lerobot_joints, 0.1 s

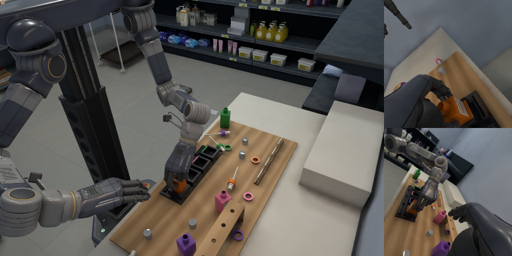R joints 75 64 -68 72 114 -89 -77, 469 -346 230, 12 32 -94, 32 88 34, 96, tips 15 -12 123, 21 106 124, 4 106 125, -13 107 122, -28 104 102. L joints -18 33 -15 71 39 -81 -55, 450 -111 83, 1 -2 -100, -1 100 -2, 39, tips 15 -18 124, 24 -71 126, 6 -71 125, -10 -42 56, -22 -42 51. Torso joints 683. Base. Camera 863 -586 803, -45 63 -63, 83 55 -5
{"right_j1.pos": 75.5, "right_j2.pos": 63.6, "right_j3.pos": -68.1, "right_j4.pos": 71.6, "right_j5.pos": 113.9, "right_j6.pos": -88.9, "right_j7.pos": -77.5, "right_grip.pos": 100, "right_thumb_x.pos": 15.0, "right_thumb_y.pos": -12.1, "right_thumb_z.pos": 123.1, "right_index_x.pos": 21.1, "right_index_y.pos": 105.7, "right_index_z.pos": 124.2, "right_middle_x.pos": 4.0, "right_middle_y.pos": 106.3, "right_middle_z.pos": 125.3, "right_ring_x.pos": -12.5, "right_ring_y.pos": 106.7, "right_ring_z.pos": 121.6, "right_little_x.pos": -28.1, "right_little_y.pos": 104.4, "right_little_z.pos": 102.2, "left_j1.pos": -18.5, "left_j2.pos": 33.0, "left_j3.pos": -15.4, "left_j4.pos": 71.3, "left_j5.pos": 39.4, "left_j6.pos": -80.7, "left_j7.pos": -54.9, "left_grip.pos": 40, "left_thumb_x.pos": 14.9, "left_thumb_y.pos": -17.8, "left_thumb_z.pos": 124.4, "left_index_x.pos": 23.6, "left_index_y.pos": -71.3, "left_index_z.pos": 125.5, "left_middle_x.pos": 5.8, "left_middle_y.pos": -71.5, "left_middle_z.pos": 125.3, "left_ring_x.pos": -10.4, "left_ring_y.pos": -42.3, "left_ring_z.pos": 56.1, "left_little_x.pos": -21.8, "left_little_y.pos": -41.6, "left_little_z.pos": 51.2, "t1.pos": 683.2, "forward.pos": 0.0, "left.pos": 0.0, "turn_left.pos": 0.0}

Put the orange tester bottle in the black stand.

{"right_j1.pos": 75.5, "right_j2.pos": 63.6, "right_j3.pos": -68.1, "right_j4.pos": 71.6, "right_j5.pos": 113.9, "right_j6.pos": -88.9, "right_j7.pos": -77.4, "right_grip.pos": 100, "right_thumb_x.pos": 14.9, "right_thumb_y.pos": -12.0, "right_thumb_z.pos": 123.1, "right_index_x.pos": 21.1, "right_index_y.pos": 105.6, "right_index_z.pos": 124.2, "right_middle_x.pos": 3.9, "right_middle_y.pos": 106.3, "right_middle_z.pos": 125.3, "right_ring_x.pos": -12.6, "right_ring_y.pos": 106.7, "right_ring_z.pos": 121.6, "right_little_x.pos": -28.2, "right_little_y.pos": 104.3, "right_little_z.pos": 102.2, "left_j1.pos": -18.4, "left_j2.pos": 32.9, "left_j3.pos": -15.3, "left_j4.pos": 71.3, "left_j5.pos": 39.5, "left_j6.pos": -80.6, "left_j7.pos": -55.0, "left_grip.pos": 48, "left_thumb_x.pos": 14.9, "left_thumb_y.pos": -13.8, "left_thumb_z.pos": 124.4, "left_index_x.pos": 23.6, "left_index_y.pos": -76.8, "left_index_z.pos": 125.5, "left_middle_x.pos": 5.8, "left_middle_y.pos": -77.0, "left_middle_z.pos": 125.3, "left_ring_x.pos": -10.5, "left_ring_y.pos": -42.0, "left_ring_z.pos": 56.9, "left_little_x.pos": -21.1, "left_little_y.pos": -40.7, "left_little_z.pos": 52.0, "t1.pos": 683.2, "forward.pos": -0.1, "left.pos": 0.2, "turn_left.pos": 0.0}
